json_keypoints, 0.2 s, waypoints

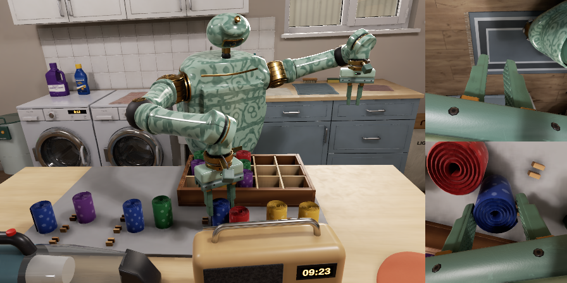R 618 -309 73, 0 0 -100, 2 -100 0, 49. L 433 340 213, 0 -1 -100, -69 -72 0, 20. Base. Camera 1189 -576 504, -85 38 -37, 42 91 -4
{"right": {"points": [618.3, -309.5, 193.3, 617.4, -275.2, 73.3, 618.7, -343.8, 73.3]}, "left": {"points": [432.8, 340.7, 332.8, 419.1, 325.5, 212.9, 446.8, 354.6, 212.7]}, "base": [0.0, 0.0, 0.000]}

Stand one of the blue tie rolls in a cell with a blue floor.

{"right": {"points": [618.4, -309.4, 197.4, 617.6, -277.2, 77.4, 618.8, -341.4, 77.4]}, "left": {"points": [433.0, 340.4, 332.8, 419.2, 325.4, 212.8, 446.9, 354.5, 212.7]}, "base": [0.1, -0.1, 0.000]}
